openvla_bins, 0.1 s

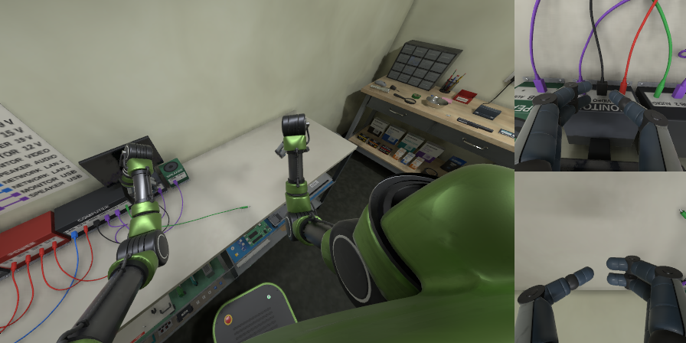R 122 -89 797, -22 46 86, -68 56 -47, 16, tips 0 -17 130, 12 16 130, -12 16 130. L -501 92 787, -5 55 83, -82 46 -35, 24, tips 0 21 145, 12 -20 146, -12 -20 147. Base. Head -24 50. Camera 1601, 0 -64 -77

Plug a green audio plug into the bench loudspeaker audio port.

128 128 128 128 128 128 32 128 128 128 128 128 128 128 128 128 134 129 116 139 124 132 50 128 128 128 128 127 129 128 128 128 128 128 128 128 128
